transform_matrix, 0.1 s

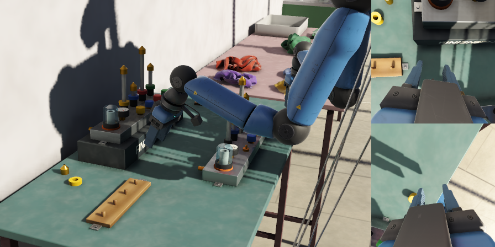R 268 -499 58, 8 -11 -99, -81 -59 0, 46. L 589 150 97, 41 -9 -91, -20 -98 0, 52. Base. Camera 55 1393 655, 31 -88 -35, -94 -34 3
right matrix: 0.581 -0.810 0.079 0.268 -0.802 -0.587 -0.114 -0.499 0.138 0.003 -0.990 0.058; gripper: 0.046
left matrix: 0.889 -0.203 0.410 0.589 -0.183 -0.979 -0.088 0.150 0.419 0.003 -0.908 0.097; gripper: 0.052
base: 0.000 0.000 0.000

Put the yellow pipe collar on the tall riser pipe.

right matrix: 0.581 -0.810 0.081 0.267 -0.802 -0.587 -0.112 -0.500 0.138 0.001 -0.990 0.058
left matrix: 0.889 -0.204 0.411 0.588 -0.184 -0.979 -0.087 0.148 0.420 0.001 -0.907 0.099
base: 0.026 0.041 0.000
